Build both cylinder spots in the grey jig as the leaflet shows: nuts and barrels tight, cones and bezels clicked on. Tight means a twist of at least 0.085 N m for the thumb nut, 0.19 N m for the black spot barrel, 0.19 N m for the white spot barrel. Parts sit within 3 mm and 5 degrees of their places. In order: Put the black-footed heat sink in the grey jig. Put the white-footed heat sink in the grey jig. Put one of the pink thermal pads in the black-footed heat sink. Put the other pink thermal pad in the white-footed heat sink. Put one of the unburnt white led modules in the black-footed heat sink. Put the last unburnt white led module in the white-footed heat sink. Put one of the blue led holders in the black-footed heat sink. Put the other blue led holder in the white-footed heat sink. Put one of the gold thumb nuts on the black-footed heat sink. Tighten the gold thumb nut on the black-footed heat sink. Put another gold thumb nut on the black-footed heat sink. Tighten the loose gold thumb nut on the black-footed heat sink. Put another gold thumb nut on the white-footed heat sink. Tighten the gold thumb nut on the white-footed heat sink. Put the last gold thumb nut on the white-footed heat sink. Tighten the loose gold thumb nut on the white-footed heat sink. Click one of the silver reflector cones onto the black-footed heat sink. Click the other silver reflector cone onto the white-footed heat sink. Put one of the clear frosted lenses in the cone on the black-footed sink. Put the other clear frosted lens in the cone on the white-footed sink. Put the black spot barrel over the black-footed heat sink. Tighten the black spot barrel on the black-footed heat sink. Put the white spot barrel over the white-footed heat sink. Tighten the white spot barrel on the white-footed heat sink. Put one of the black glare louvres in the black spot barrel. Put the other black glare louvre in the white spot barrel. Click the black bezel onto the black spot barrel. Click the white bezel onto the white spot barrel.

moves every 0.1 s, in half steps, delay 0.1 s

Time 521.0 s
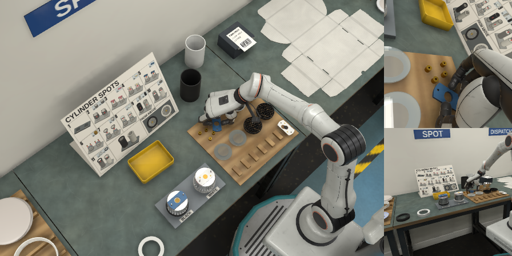C563 R543892450499600500400499494016t524540654i525592655m509562594r487557585l470557576e625784379

Rr499501500l500500501
Rt501503500m500500501
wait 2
R500494500
R500486500
R501480498
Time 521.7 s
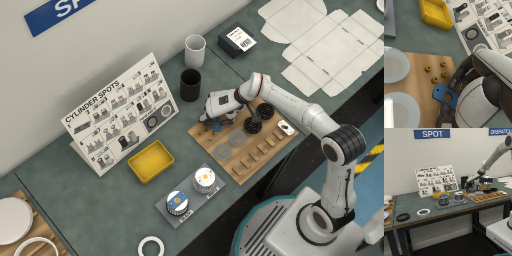C563 R543892451499600500400499494016t524540654i525592656m509562595r486559584l469557577e625784379

R503478499t500505499i501496499l501500500
R503474499t500505498i501495498m500501498r500501498l501501499
R500466496500502500500t500506498i501494498m500501497r500501497l500501498
R494462475498512499500m500501496r500501497l500501497
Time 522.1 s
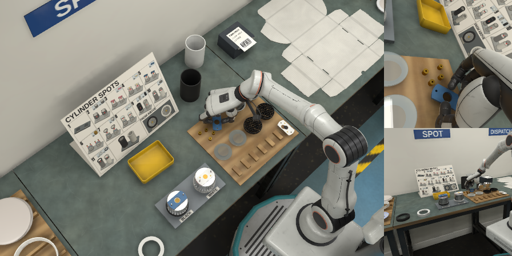C563 R543887451499600500400499494015t524541655i525592656m509563594r486559584l469558576e626783377

R491458449496522500500r500501497
R487458428496528500500m500500498r500502498l500501498
R484458415493534501500
R483458408493536501500
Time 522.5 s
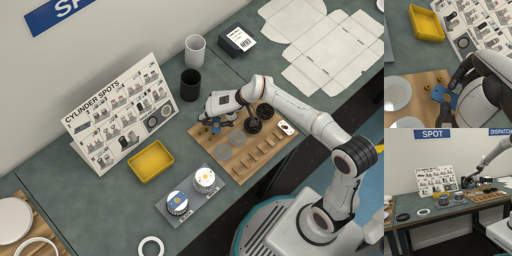C563 R541879441499600497400500509016t524541655i525591656m509563590r486560580l469559573e632779366

R483460408493534501500
R482462410493534501500
R482464415493532501500
R484466420494530504500
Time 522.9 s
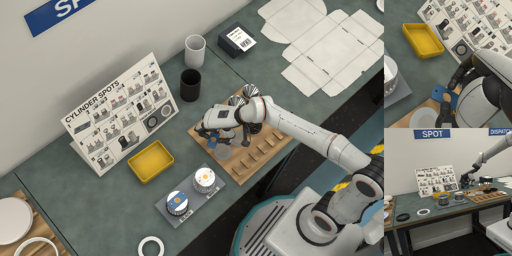C563 R537871420497600492407500536016t524541655i525591656m509563590r486561580l468560573e643778350

R486470425494530504500
R486470425494530504500
R484470424494528504500
R486472425493528501500
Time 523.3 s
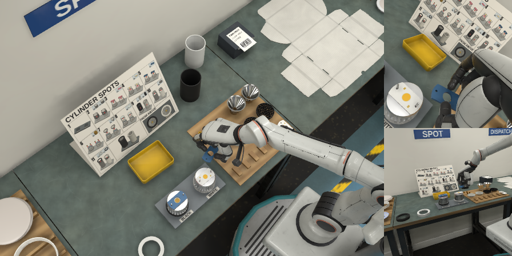C563 R534864403493599490418500557016t524541655i525591656m509563590r486561580l468560573e655779344

R488474435493526501500
R490478447495520502500
R494486462496514503500
R496492476497508501500
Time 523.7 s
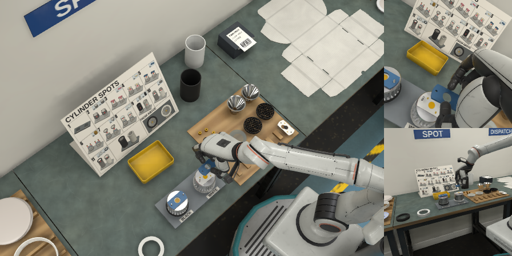C563 R531858389489599488431501572016t524541655i525591656m509563590r486561580l468560573e662780345

R499496488498504499500
R499498497
hold
hold
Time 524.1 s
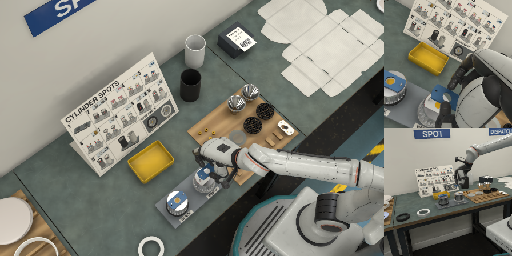C563 R530857385488599489434501575016t524541655i525591656m509563590r486561580l468560573e663780346

R502510501497498501500
R499520502
R501526503500496500500
R501528503
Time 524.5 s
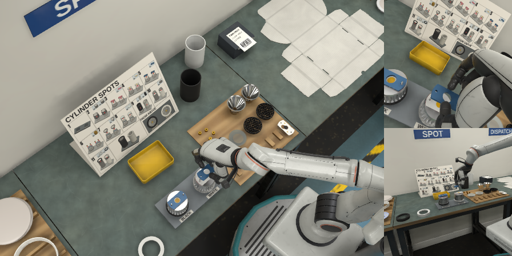C563 R530860385488598487433501574016t524541655i525591656m509563590r486561580l468560573e662780346

R501526503499498502500
R502522501
R502514501
R500510500
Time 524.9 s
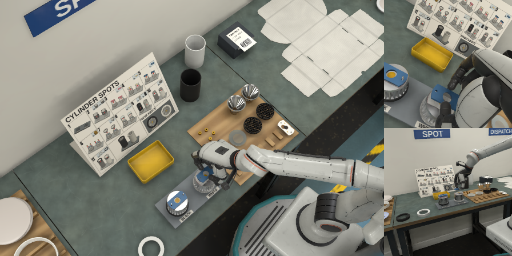C563 R530865386488598487432501573016t524541655i525591656m509563590r486561580l468560573e661780346

R500506500
hold
R502502501
hold
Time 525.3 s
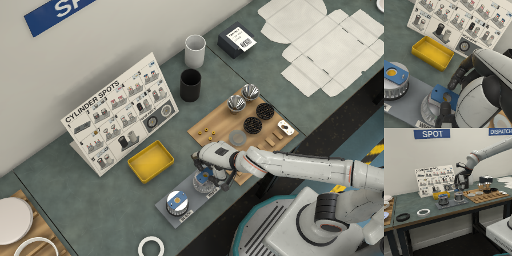C563 R530867386488598487432501573016t524541655i525591656m509563590r486561580l468560573e661780346

hold
R502500501
hold
R502500501
R501500503
R499500502
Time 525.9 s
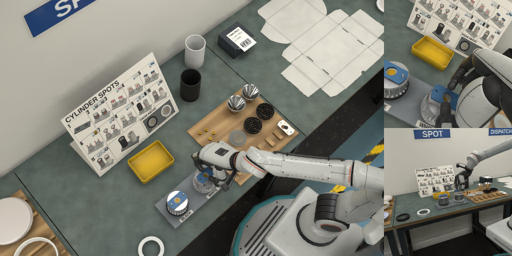C563 R530868386488598487432501573016t524541655i525591656m509563590r486561580l468560573e661780346

R500500500
hold
hold
hold
R502508501
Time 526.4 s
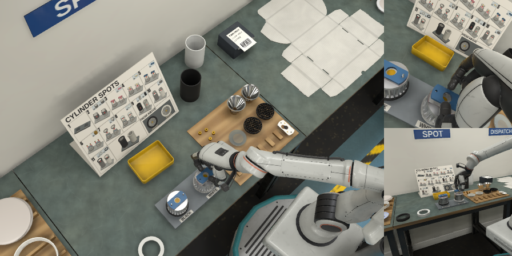C563 R530868386488598487432501573016t524541655i525591656m509563590r486561580l468560573e661780346

R502518501
R502518501
R502514501t500505498i501495498m500501499r500500499
Rt500502499i500498499m500500499
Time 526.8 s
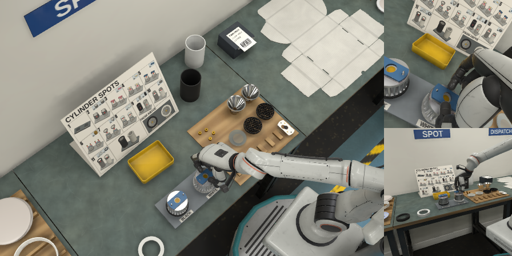C563 R530871386488598487432501573016t524541655i525591656m509563590r486561580l468560573e660780347

Rt500499500i500501500m500499500r500500501
Rt500498500i500502500m500499501r500500501
Rt500497500i500503500
Rt499494500i499506500m500499506r500499502l501497503
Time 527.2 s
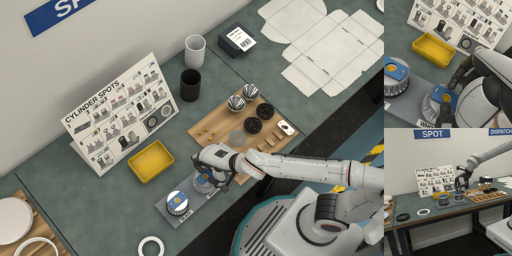C563 R530872386488598487432501573017t524539655i525593656m509563590r486561580l468560572e660780347

Rt499494500i499507500m500499508r499500505l500498504
Rm500500509r500499506l501498508
Rm500500509r500499504l501500505
Rr500499503l501500503
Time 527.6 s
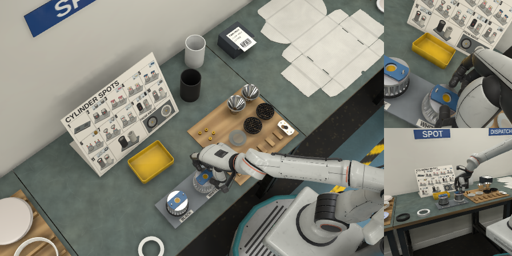C563 R530872386488598487432501573027t523533655i524600656m509562599r486560586l469557579e660780347

Rm500500504r500497505l500500502
Rr500497505l500500502
Rr500498504l500500502
Rr500500503l501500502
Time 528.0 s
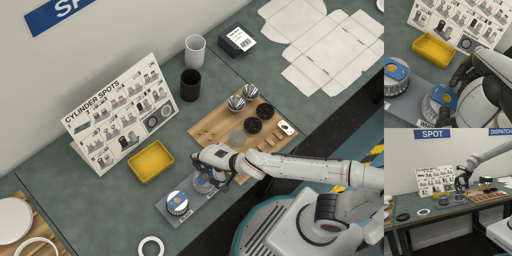C563 R530872386488598487432501573027t523533655i524600656m509562605r486556592l469557582e660780347

hold
R500498500500498500500t501505500i500497500l501499502
R501486503501494498500t501507500i501492500
R501472507503488499500i501495500
R503464526504480497500i500495500
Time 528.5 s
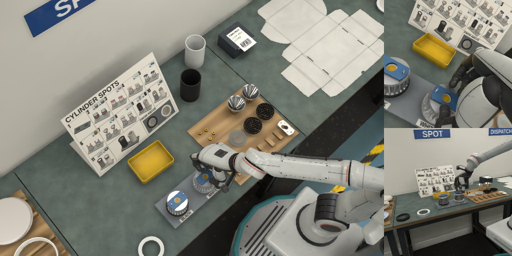C563 R530871386489598487430501572021t524537655i524597656m509562605r486557594l470556585e660780346

R507466547504472495500i500496500
R509484561504470497500t500502500
R510502569505470498500t500502500
R511516571506468496500t500500499i500498499r500500499
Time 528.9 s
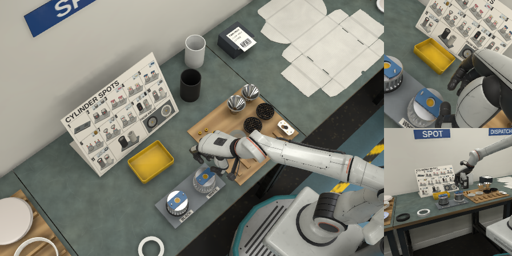C563 R531864395493599488418501557015t524540655i524591656m509562605r486557594l470556585e657779344

R510524573507468499500t500499500i500499500
R512532574507468499500t500500499
R513536572509466500500t500503499i500497499m500500499r500501498l500500499
R513538572509466500500t500502500i500501500m499500501r500501500l500499500
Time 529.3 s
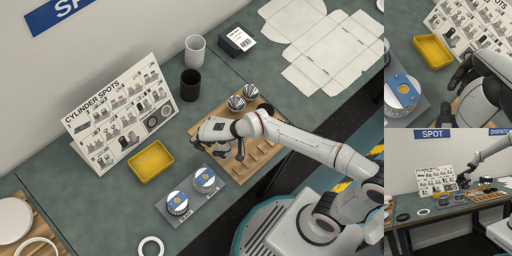C563 R533869410498600491406501534014t524541654i525590656m509562605r486557594l470556585e646778348

R513542572509466500500r500500501
R512540565507468499500l501500500
R510536555507472499500
R508528544506478501500
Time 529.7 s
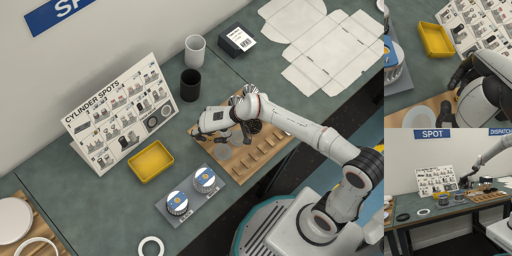C563 R535878426499600496400500509013t524543654i525591656m508562606r486557594l470555585e635778359

R507520528504484500500
R506510516504490500500
hold
hold
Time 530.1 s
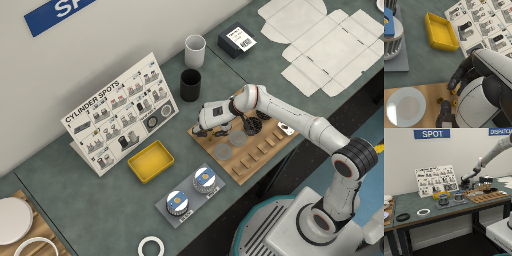C563 R536883433499600500400499496013t524543654i525591656m508562606r486557594l470555584e630780366

hold
hold
R501512498
R501526498
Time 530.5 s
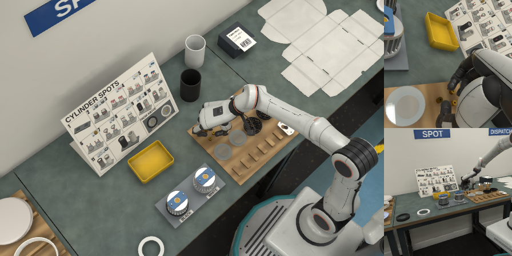C563 R536883433499600500400499496013t524543654i525591656m508562606r486557594l470555584e630780366

R500534500
R502534501
R503528499
R503518499
